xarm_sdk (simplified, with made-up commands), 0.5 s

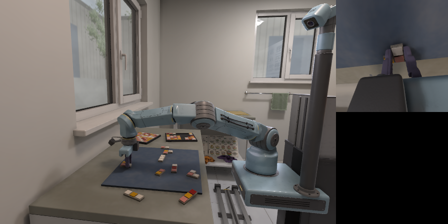R 703 192 30, 0 -1 -100, -5 100 -1, 23. Base. Camera 413 978 386, 14 -98 -15, -99 -14 1
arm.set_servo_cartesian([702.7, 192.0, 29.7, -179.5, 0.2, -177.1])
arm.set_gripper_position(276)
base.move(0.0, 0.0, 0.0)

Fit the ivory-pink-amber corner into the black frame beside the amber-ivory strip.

arm.set_servo_cartesian([683.6, 140.7, 63.9, -179.7, -0.1, -161.3])
arm.set_gripper_position(208)
base.move(0.0, -0.1, 0.0)
